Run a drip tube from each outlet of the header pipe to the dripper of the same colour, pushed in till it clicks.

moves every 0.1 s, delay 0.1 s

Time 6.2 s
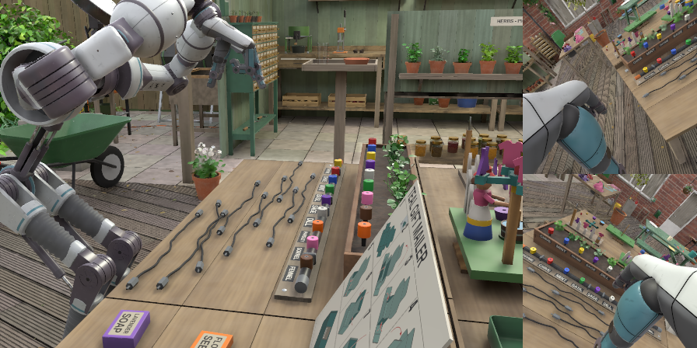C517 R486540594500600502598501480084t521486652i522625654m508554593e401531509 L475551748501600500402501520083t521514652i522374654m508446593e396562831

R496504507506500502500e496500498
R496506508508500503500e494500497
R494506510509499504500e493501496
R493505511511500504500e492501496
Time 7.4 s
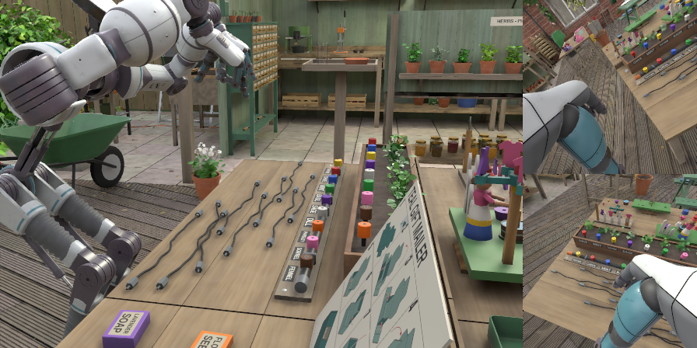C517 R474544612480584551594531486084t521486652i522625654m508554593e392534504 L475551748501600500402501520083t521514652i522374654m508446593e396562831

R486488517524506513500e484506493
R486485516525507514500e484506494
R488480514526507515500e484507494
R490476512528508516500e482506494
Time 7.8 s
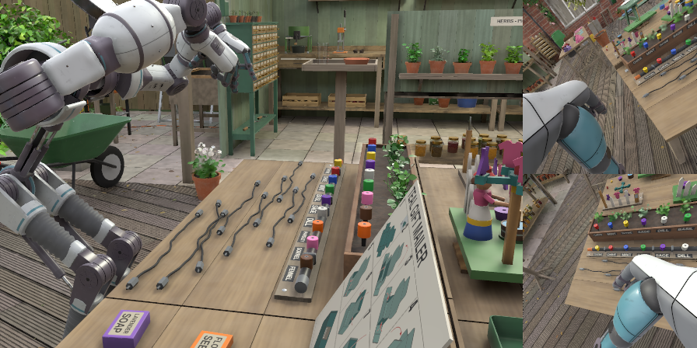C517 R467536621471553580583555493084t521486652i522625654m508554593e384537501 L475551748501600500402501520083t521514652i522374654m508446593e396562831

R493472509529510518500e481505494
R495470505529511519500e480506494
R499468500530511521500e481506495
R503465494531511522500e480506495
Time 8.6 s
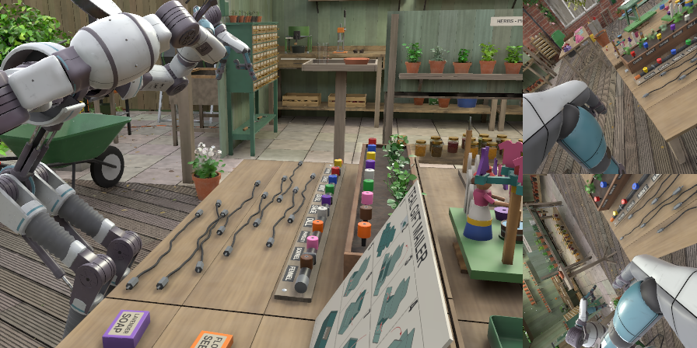C517 R468505620499461592539585536084t521486652i522625654m508554593e367540496 L475550748501600500402501520083t521514652i522374654m508446593e396562831

R523475462533514528500e476506496
R525480457533513529500e477502497
R526487452534513530500e475502497
R526494447534514530500e475503498
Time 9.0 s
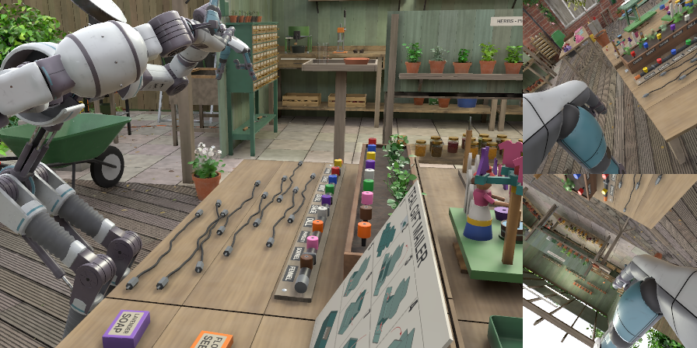C517 R479494605533434567518574564084t521486652i522625654m508554593e360541495 L475551748501600500402501520083t521514652i522374654m508446593e396562831

R525503444534514530500e474502498
R524511442534513531500
R521519441534513531500
R517526442534513530500
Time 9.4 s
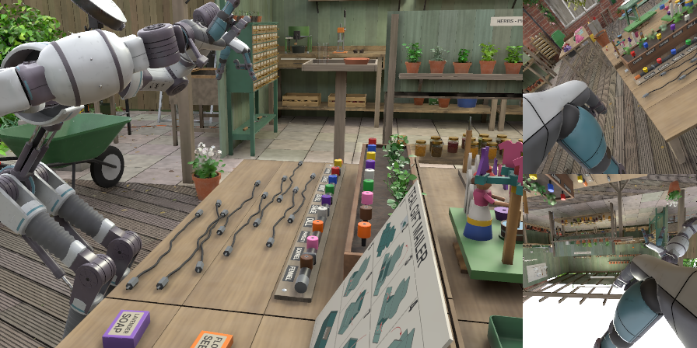C517 R492495580574437524505540591084t521486652i522625654m508554593e350542494 L475551748501600500402501520083t521514652i522374654m508446593e396563831

R512532445534512530500
R507533450533511528500
R502528458532510525500
R499521467530507521500
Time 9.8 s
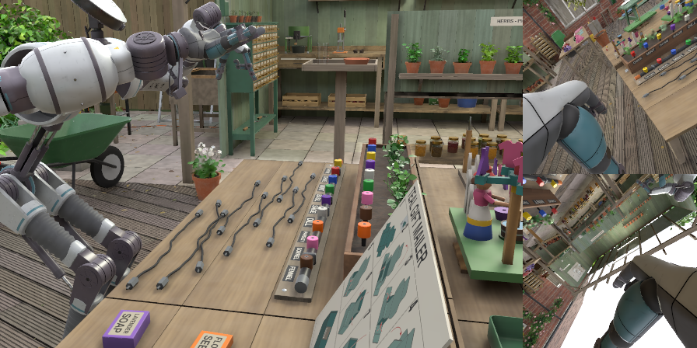C517 R499509555596474486513496599084t521486652i522625654m508554593e340543494 L475551748501600500402501520083t521514652i522374654m508446593e396562831

R497511475527505517500
R495506480526503515500
R494503485525501514500
R493502488524501513500
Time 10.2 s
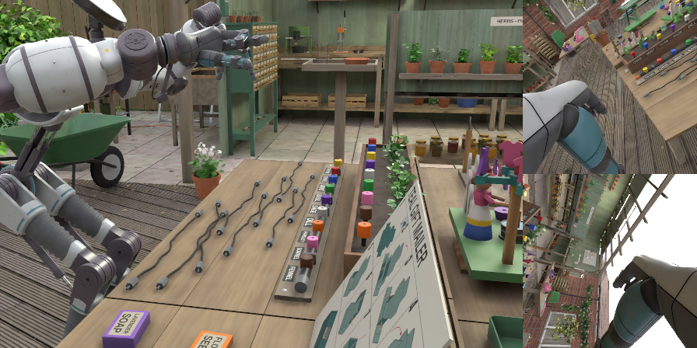C517 R498517543596510476527462589084t521486652i522625654m508554593e335541494 L475551748501600500402501520083t521514652i522374654m508446593e396562831

R492502491524501512500
R491504491524501513500
R487509487524501515500
R481522479523504520500
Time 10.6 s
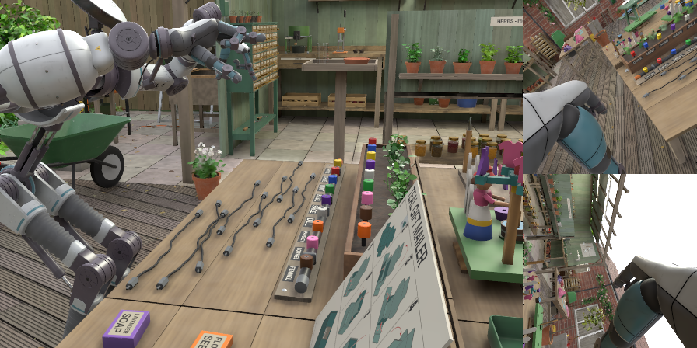C517 R494520538590540485539438568084t521486652i522625654m508554593e329541494 L475551748501600500402501520083t521514652i522374654m508446593e396562831

R476535473520508524500
R472540471515509524500
R470539471510510523500
R469537472508510522500
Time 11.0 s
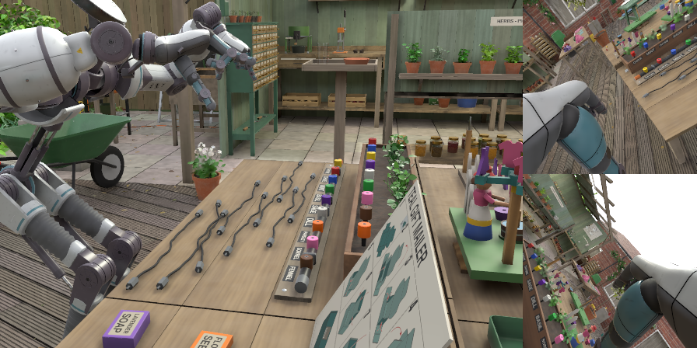C517 R485534528573568490563439548084t521486652i522625654m508554593e322540496 L475551748501600500402501520083t521514652i522374654m508446593e396562831

R468534474508510521500
R467531476508511519500
R466527478507511518500
R467524481506510517500
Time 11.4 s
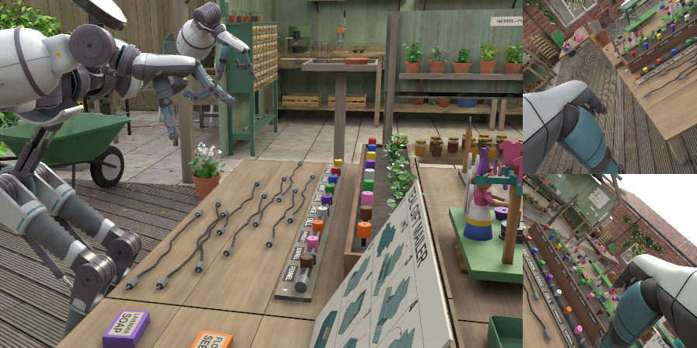C517 R470550517548587491585457530084t521486652i522625654m508554593e313539498 L475551748501600500402501520083t521514652i522374654m508446593e396562831

R468521483506509516500
R470519486506509515500
R471516487505508513500
R473513489504507512500
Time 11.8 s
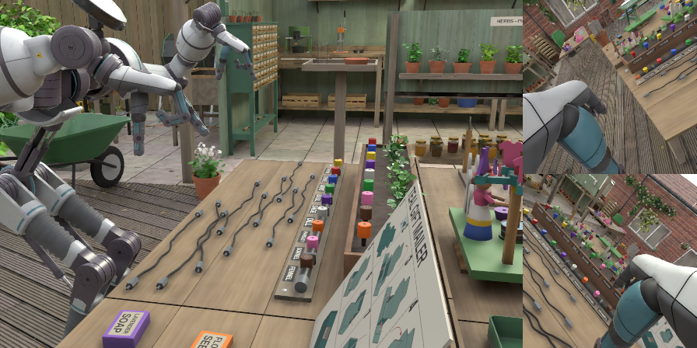C517 R454561508522597494597478513084t521486652i522625654m508554593e305537500 L475551748501600500402501520083t521514652i522374654m508446593e396562831

R475511491503507511500
R479510493503507509500
R482508494503505508500
R484506495502504507500
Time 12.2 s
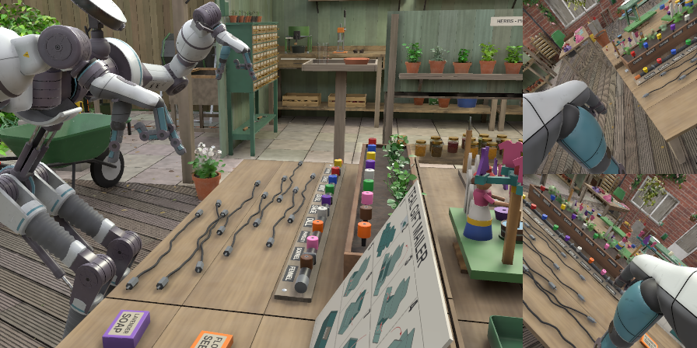C517 R444565505509600497600491503084t521486652i522625654m508554593e302536501 L475551748501600500402501520083t521514652i522374654m508446593e396562831

R487505496502504505500
R491503497501503504500
R494502498501502503500
hold
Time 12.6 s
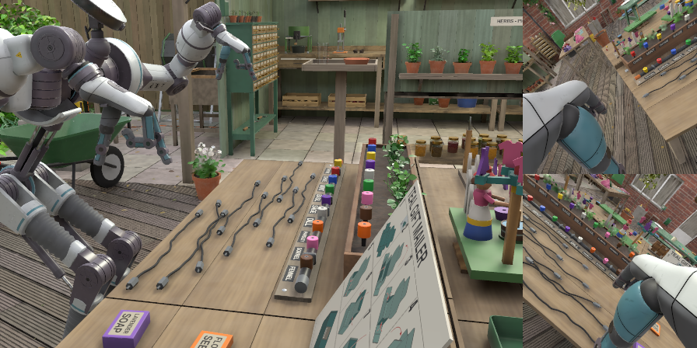C517 R438567503501600500600499497084t521486652i522625654m508554593e300535502 L475551748501600500402501520083t521514652i522374654m508446593e396562831

hold
hold
hold
Le504506498
Le507509496
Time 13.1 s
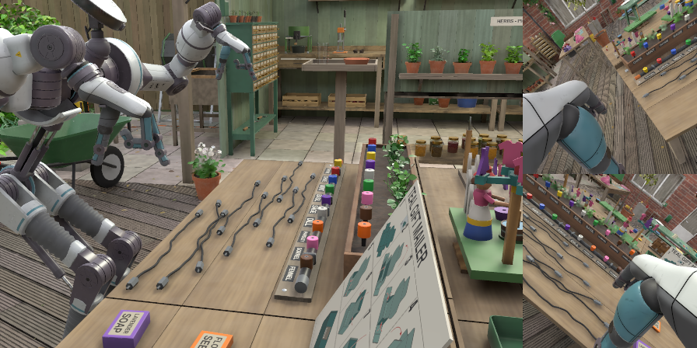C517 R437568503500600500600500497084t521486652i522625654m508554593e300535502 L475551748501600500402501520083t521514652i522374654m508446593e397563831

Le509512495
Le510512494
Le510512494
Le511512493
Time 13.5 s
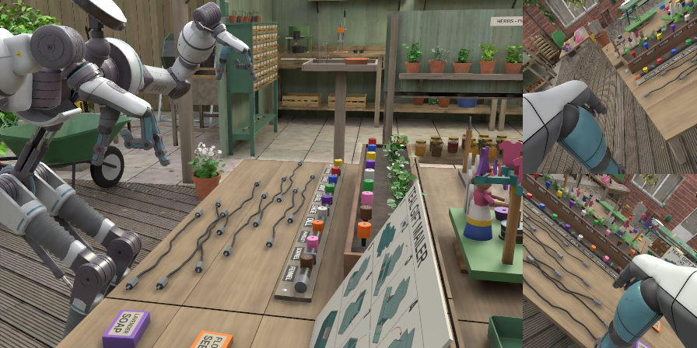C517 R437568503500600500600500497084t521486652i522625654m508554593e300535502 L475551748501600500402501520083t521514652i522374654m508446593e400567829

Le511513493
Rt500502501i499497501 L501500497t500498501i499503501e512510493
Rt500505501i500494500 L502501490t500495501i500506500
Rt500509501i500491500 L504503484t500491501i500509500
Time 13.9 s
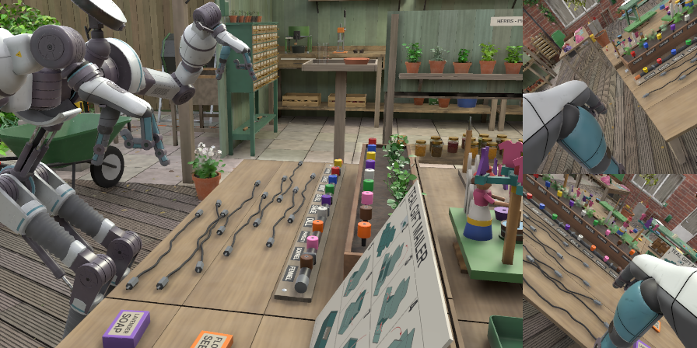C517 R437568503500600500600500497082t521487652i521623655m508554593e300535502 L475551747501600500402501520081t521513652i521377655m508446593e406571826

Rt500511501i500491499 L504503483t500489501i500509500
R499500500t500511501i500491500 L503502484499500500500t500489501i500509500
Rt500507499i500490500 L504502485t500493499i500510500
Rt500505499i500489496 L504502485t500496499i500511496
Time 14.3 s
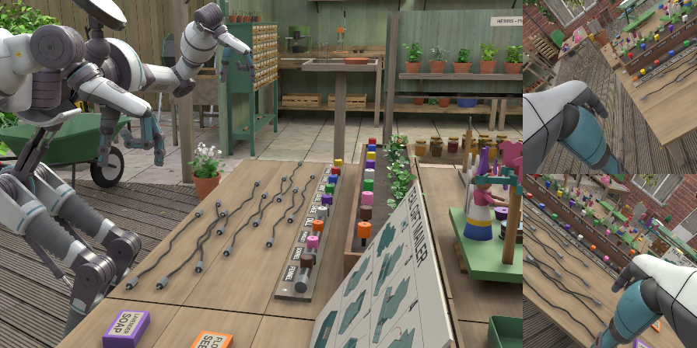C517 R437568503500600500600500497064t522500655i522612654m508554593e300535502 L477552741500600500402500520063t522500655i522387655m508446593e405563828

Rt500506499i501489490 L504502484t500494499i501510490
Rt500509500i502491486 L504502485t500491500i502509486
Rt500509498i503492485 L504502484t500491498i503508485
Rt501510492i502491491 L506504479498500500500t501490491i502509490
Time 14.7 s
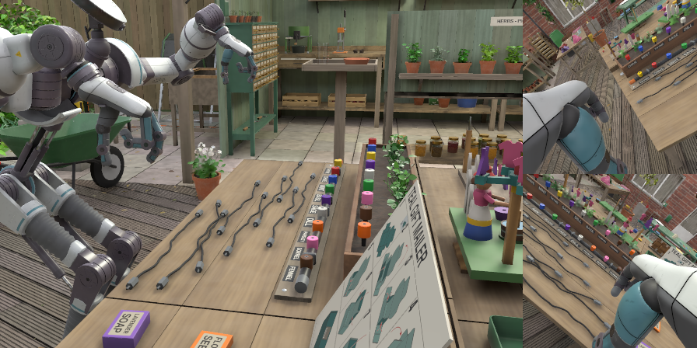C517 R437568503500600500600500497046t522509653i523595642m508554593e300535502 L479553734500600500402500520046t522491653i523404642m508446593e407553829

Rt502511484i501491496 L508505473t502489484i501509496
Rt502510482i501490499 L508505470499500500500t502490482i501510499
Rt501509488i501494500 L507505469t501491488i501505500
Rt500508495i501495500 L509506460499500500500t500491495i501505500
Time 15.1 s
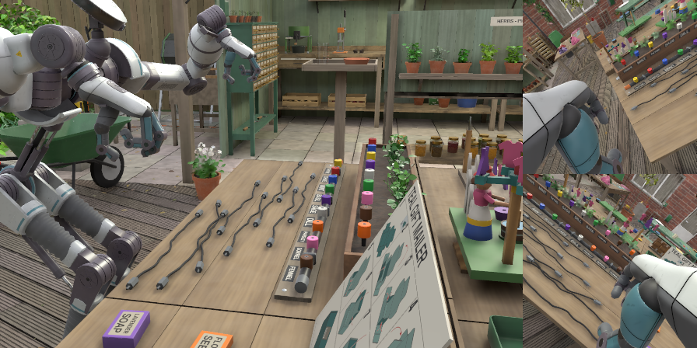C517 R437568503500600500600500497027t524522639i525585635m508554593e300535502 L482555724500600498402500519027t524478638i525415636m508446593e421562821

Rt500509499i500497500 L512509448498500500500t500491499i500504500e554519454
L515511439498500501500t500493500e549499460
L516512437498500501500t500497500i500502500e541484466
L515511439497500500500t500498500e539492461
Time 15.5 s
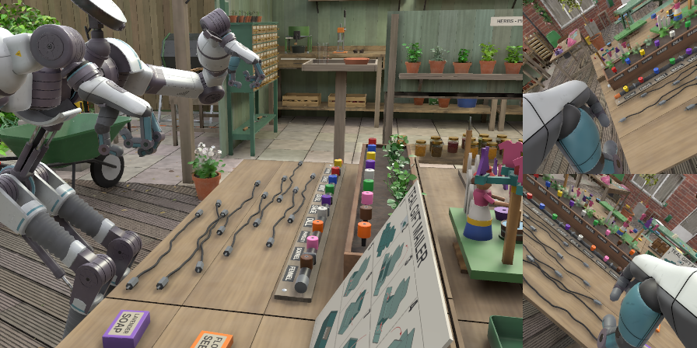C517 R437568503500600500600500497015t524532634i526580635m508554593e300535502 L487558704499600496402500519014t524468634i526420635m508446593e443568805

Rt500501500 L514512440t500498500e539507452
L515514439497500500500e537513446
Rt500502500 L515514438496499500500t501495498i501506498m500500498e532513447
Rt500500499i500498499 L515515439496499500500t500499500i500500499m500500501
